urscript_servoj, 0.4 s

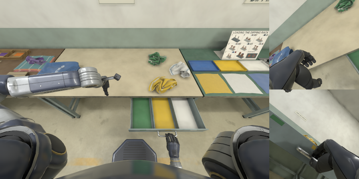R joints -38 -35 -6 46 42 89 -11, 214 -249 718, 84 -1 -54, 54 2 84, 2, tips 15 38 124, 21 55 125, 4 55 125, -13 57 122, -28 53 109. L joints 51 94 -97 121 57 -78 86, 434 175 1023, -9 -1 -100, -98 -18 9, 52, tips 15 -13 125, 21 -81 125, 4 -80 125, -13 -81 122, -28 -82 109. Torso joints 638. Base. Head 0 54. Camera 105 0 1489, 58 0 -81, 0 -100 0
servoj([-0.6644, -0.6087, -0.0966, 0.7944, 0.7300, 1.5505, -0.1845]) # right
rq_move(249) # right
set_thumb([0.015, 0.038, 0.124]) # right
set_index([0.021, 0.055, 0.125]) # right
set_middle([0.004, 0.055, 0.125]) # right
set_ring([-0.013, 0.057, 0.122]) # right
set_little([-0.028, 0.053, 0.109]) # right
servoj([0.8955, 1.6446, -1.6981, 2.1147, 1.0015, -1.3589, 1.5019]) # left
rq_move(116) # left
set_thumb([0.015, -0.013, 0.125]) # left
set_index([0.021, -0.081, 0.125]) # left
set_middle([0.004, -0.080, 0.125]) # left
set_ring([-0.013, -0.081, 0.122]) # left
set_little([-0.028, -0.082, 0.109]) # left
set_torso([0.638])
set_base([0.000, 0.000, 0.0000])
set_head([-0.0002, 0.9501])

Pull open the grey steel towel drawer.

servoj([-0.6435, -0.6161, -0.1196, 0.7767, 0.7258, 1.5762, -0.1715]) # right
rq_move(255) # right
set_thumb([0.018, 0.063, 0.112]) # right
set_index([0.020, 0.040, 0.119]) # right
set_middle([0.005, 0.047, 0.121]) # right
set_ring([-0.012, 0.052, 0.120]) # right
set_little([-0.027, 0.051, 0.108]) # right
rq_move(117) # left
set_middle([0.004, -0.079, 0.126]) # left
set_ring([-0.013, -0.080, 0.121]) # left
set_little([-0.028, -0.082, 0.110]) # left
set_base([0.000, 0.000, -0.0002])
set_head([0.0017, 0.9501])
